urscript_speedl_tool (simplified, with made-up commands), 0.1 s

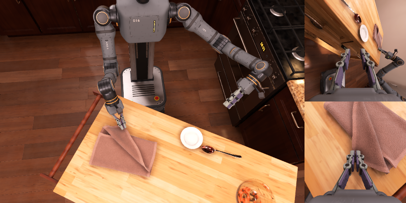R -119 1011 360, 29 79 -54, -86 -4 -52, 3. L 419 932 452, -62 57 -54, -63 -77 -9, 30. Camera 1948, 3 90 44, 100 -3 0

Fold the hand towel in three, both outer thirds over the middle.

right: speedl(in_tool([0.086, 0.085, -0.061, 0.12, 0.00, -0.14]), a=5)
right: rq_move(255)
left: speedl(in_tool([0.000, 0.000, 0.000, 0.00, 0.00, 0.00]), a=5)
left: rq_move(183)
